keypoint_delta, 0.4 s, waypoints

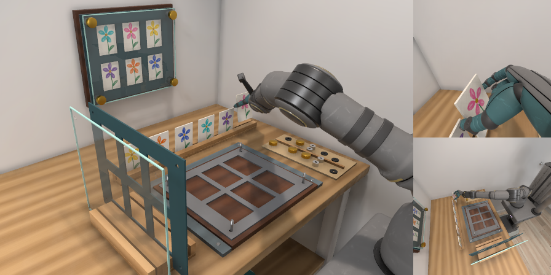R 133 393 1023, -53 54 65, 77 -2 64, 40, tips 13 2 104, 13 74 105, 5 37 58. Base. Camera 511, 1 45 89, 100 -2 0

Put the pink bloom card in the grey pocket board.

R443464441559572457533570441t501511500i501489500m500500497 B500500500
